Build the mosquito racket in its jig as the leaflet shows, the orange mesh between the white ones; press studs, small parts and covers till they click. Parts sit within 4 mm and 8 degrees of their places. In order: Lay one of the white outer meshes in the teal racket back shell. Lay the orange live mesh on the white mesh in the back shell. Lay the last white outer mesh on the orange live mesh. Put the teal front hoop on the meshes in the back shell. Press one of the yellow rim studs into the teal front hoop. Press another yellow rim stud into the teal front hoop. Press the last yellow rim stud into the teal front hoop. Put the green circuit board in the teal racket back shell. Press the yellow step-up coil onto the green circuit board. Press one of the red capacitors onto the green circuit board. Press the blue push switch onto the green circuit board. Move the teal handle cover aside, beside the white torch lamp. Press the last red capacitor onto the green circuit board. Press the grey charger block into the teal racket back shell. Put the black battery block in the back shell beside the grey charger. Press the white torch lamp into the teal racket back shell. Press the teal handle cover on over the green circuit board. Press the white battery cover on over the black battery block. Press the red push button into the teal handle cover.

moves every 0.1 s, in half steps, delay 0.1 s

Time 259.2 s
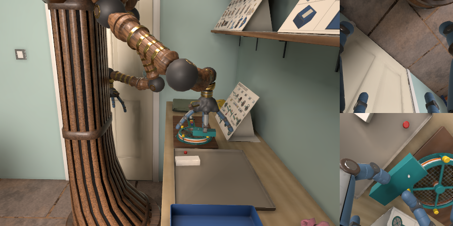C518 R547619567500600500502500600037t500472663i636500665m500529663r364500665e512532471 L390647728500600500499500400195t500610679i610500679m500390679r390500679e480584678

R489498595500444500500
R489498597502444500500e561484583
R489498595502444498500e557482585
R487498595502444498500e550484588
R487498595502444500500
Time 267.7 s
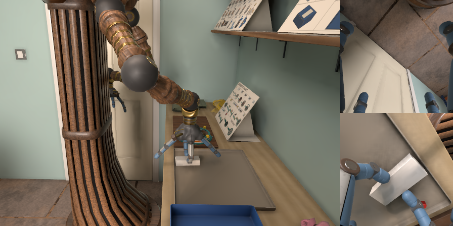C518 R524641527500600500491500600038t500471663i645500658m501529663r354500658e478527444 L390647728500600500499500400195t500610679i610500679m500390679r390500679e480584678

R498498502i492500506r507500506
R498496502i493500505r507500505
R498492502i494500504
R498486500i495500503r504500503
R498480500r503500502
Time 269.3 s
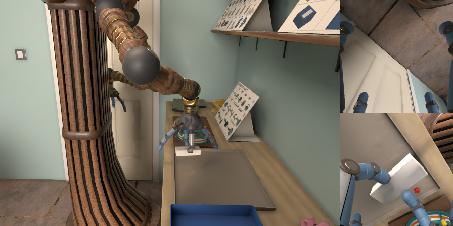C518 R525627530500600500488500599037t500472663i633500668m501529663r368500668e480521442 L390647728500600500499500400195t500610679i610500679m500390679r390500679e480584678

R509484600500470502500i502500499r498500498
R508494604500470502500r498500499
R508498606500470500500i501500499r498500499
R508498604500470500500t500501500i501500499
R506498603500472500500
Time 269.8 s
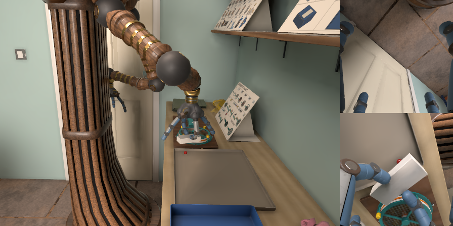C518 R527624557498600499461500592037t500472663i635500666m501529663r364500666e503525458 L390647728500600500499500400195t500610679i610500679m500390679r390500679e480584678

R506498603500472502500
R508498606500470500500r499500499
R508500604500470500500
R509500602500470500500
R509498602500472500500
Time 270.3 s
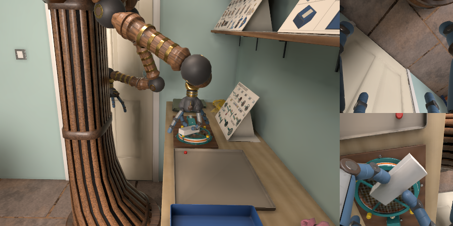C518 R530624586497600497437500578037t500472664i636500666m500528663r363500665e523530484 L390647728500600500499500400195t500610679i610500679m500390679r390500679e480584678

R509498602500472500500e549500604
R509498602500470500500e544494606
R509498602502470500500e536494605
R507498601502472500500
R509498602500472500500
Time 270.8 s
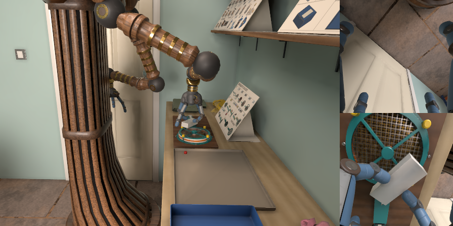C518 R533624614497600495418500557037t500472664i636500666m501528663r363500665e536530513 L390647729500600500499500400195t500610679i610500679m500390679r390500679e480584678

R507498601500470500500
R509498600502470498500e512488606
R509498600502472498500e506484605
R509496600500472498500
R509496602500472498500
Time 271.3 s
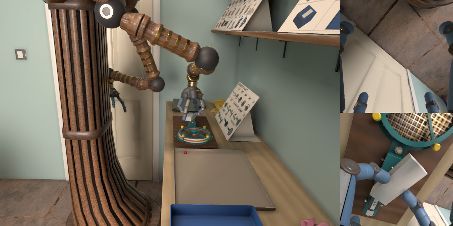C518 R535624643497600493405500532037t500472664i636500666m500528663r363500665e540527544 L390647729500600500499500400195t500610679i610500679m500390679r390500679e480584678

R509498602502472500500
R509498600502470500500e482484607
R508506591500472498500
R507514581502476496500
R505524549502484498500
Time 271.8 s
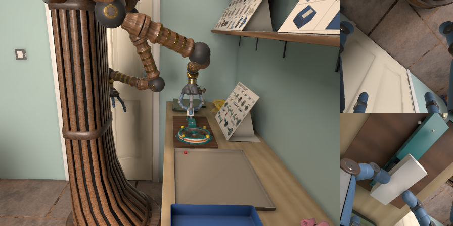C518 R537626670499600491400499505037t500472664i636500666m500528663r363500665e536524574 L390647729500600500499500400195t500610679i610500679m500390679r390500679e480584678

R504528519
R502520500
hold
R500498496502500498500
hold
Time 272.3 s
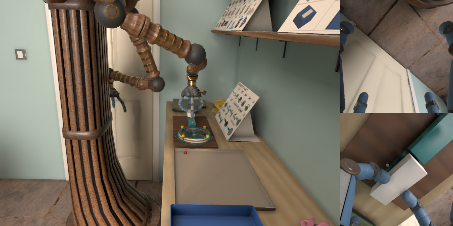C518 R538630675499600492400499500037t500472664i636500666m500528663r363500665e531526582 L390647728500600500499500400195t500610679i610500679m500390679r390500679e480584678

hold
hold
hold
R498498496t500502498m499498499r501500500
hold
hold
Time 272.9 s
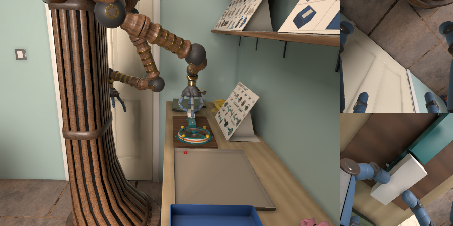C518 R538631675500600492400500500037t500472664i636500666m500528663r363500665e531526582 L390647729500600500499500400195t500610679i610500679m500390679r390500679e480584678

hold
R496510498
R496522498500498500500
R498520498
R498512498
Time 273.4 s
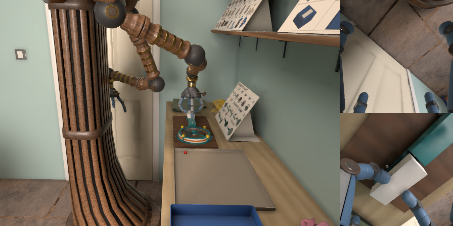C518 R538633675500600492400500499037t500472663i636500666m500529663r364500665e530528582 L390647729500600500499500400195t500610679i610500679m500390679r390500679e480584678

R498508498
R498508498500500498500
R498508496
R499506494
R499508494
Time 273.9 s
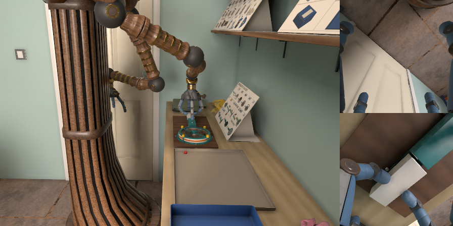C518 R538637674500600492400500499037t500472663i636500666m500529663r364500665e529529583 L390647729500600500499500400195t500610679i610500679m500390679r390500679e480584678

R498512496e495502506
Re495502506
hold
Rt500501501m501497499
hold
hold
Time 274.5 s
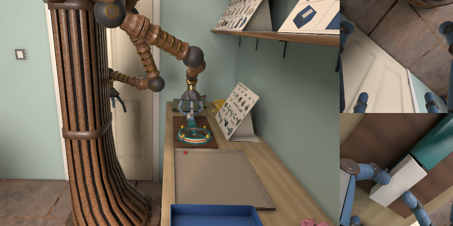C518 R538637674500600492400500499038t500472661i636500666m500530662r364500665e529529583 L390648729500600500499500400195t500610679i610500679m500390679r390500679e480584678

R499500494
R499492494
R498486496
R498482498
hold
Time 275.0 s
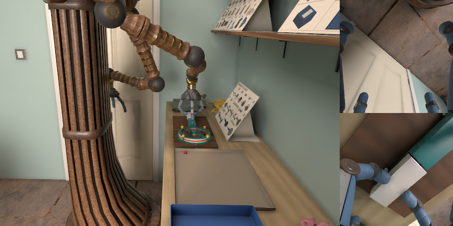C518 R538635674500600492400500499037t500472663i636500666m500529662r364500665e530529582 L390647729500600500499500400195t500610679i610500679m500390679r390500679e480584678

hold
hold
hold
R496502502500502500500
R494506503
R496506502
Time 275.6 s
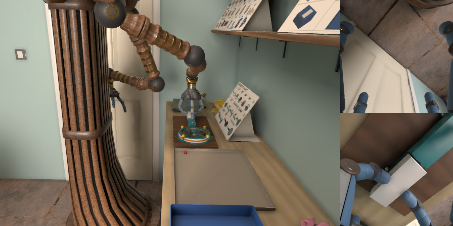C518 R538635674500600492400500500037t500472663i636500666m500529662r364500665e530528582 L390647729500600500499500400195t500610679i610500679m500390679r390500679e480584678

R498506498
R498506498
R498506498
R498510498
R498514498
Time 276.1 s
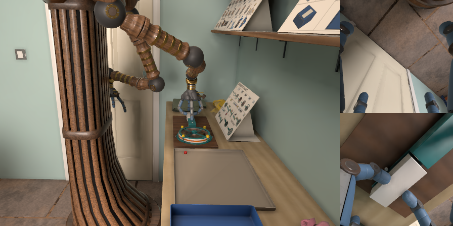C518 R538637675500600492400500500037t500472663i636500666m501529662r364500665e529529583 L390647729500600500499500400195t500610679i610500679m500390679r390500679e480584678

R498514498
hold
hold
hold
R500500496e502494502
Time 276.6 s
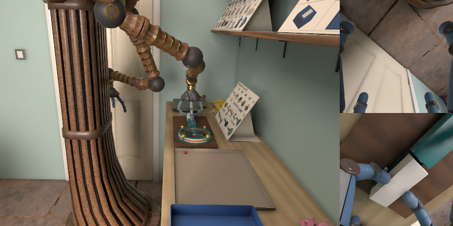C518 R538638675500600492400500500038t500472662i636500666m501530661r364500665e529530583 L390647729500600500499500400195t500610679i610500679m500390679r390500679e480584678

R500492496e504490500
R500486496e504492500
R496484496e504490500
R496488498e500496502
Re498500504
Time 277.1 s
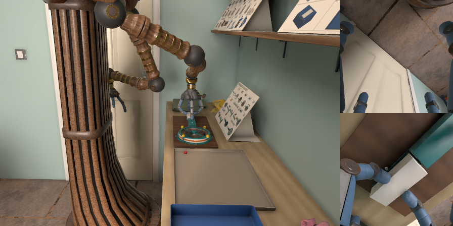C518 R538635675500600492400500500038t500472663i636500666m501530663r364500665e530528583 L390647729500600500499500400195t500610679i610500679m500390679r390500679e480584678

hold
hold
hold
R500498498
R500500498
R498504498
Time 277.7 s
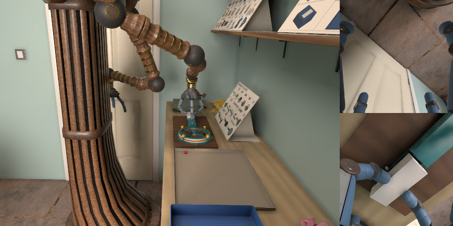C518 R538635675500600492400500500038t500472663i636500666m501530663r364500665e530528583 L390647729500600500499500400195t500610679i610500679m500390679r390500679e480584678

R496508498
R498510498
R498506496
R498502496
R498506496
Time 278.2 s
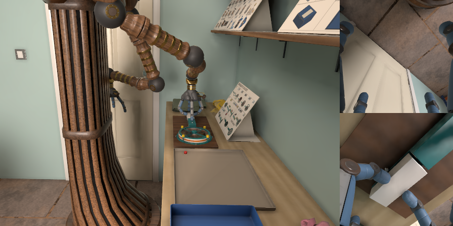C518 R538637674500600492400500500038t500472663i636500666m501529662r364500665e529529583 L390647729500600500499500400195t500610679i610500679m500390679r390500679e480584678

R498510496
R498510496
hold
hold
R501500494
R499492494t500503499m500498502
